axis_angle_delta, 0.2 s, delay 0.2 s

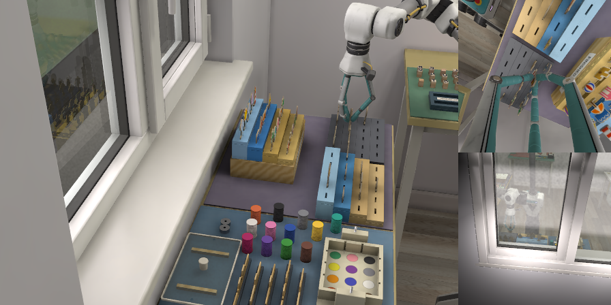R 588 -105 108, 0 -1 -100, 99 10 0, 0, tips 0 -9 198, 5 3 199, -4 2 199. Base. Camera 453 1395 937, 26 -80 -54, -95 -31 0

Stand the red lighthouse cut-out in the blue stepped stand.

position: 2.5 9.0 -1.5; rotation: 0.83 -0.56 -0.01 0.4; gripper: 0.7; thumb: 0.0 1.2 -0.5; index: -1.6 -0.9 -0.8; middle: 1.5 -0.9 -0.8
base: 0.0 0.0 0.0
